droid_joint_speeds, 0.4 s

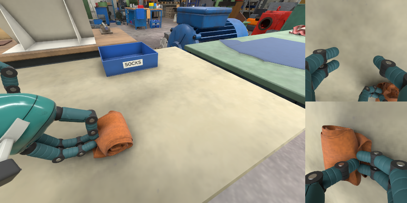R joints 102 3 -104 79 96 -92 -1, 349 16 29, 4 -54 -84, -8 84 -54, 0, tips 0 -4 138, 12 9 142, -12 9 142. L joints 88 56 -82 102 -90 78 0, 458 165 100, 0 0 -100, 44 -90 0, 54, tips 0 36 145, 12 -35 147, -12 -35 147. Torso joints 481. Base. Head -28 42. Camera 182 -39 242, 66 -35 -67, -47 -88 0

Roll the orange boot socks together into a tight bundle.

[0.00, -0.04, -0.03, -0.04, 0.01, -0.05, 0.00, 1.00, 0.000, -0.022, 0.021, 0.000, 0.012, 0.010, 0.000, 0.013, 0.010, 0.00, 0.00, 0.00, 0.00, 0.00, 0.00, 0.00, 0.57, 0.000, 0.000, 0.000, 0.000, 0.000, 0.000, 0.000, 0.000, 0.000, 0.000, 0.000, 0.000, 0.000, 0.00, 0.00]
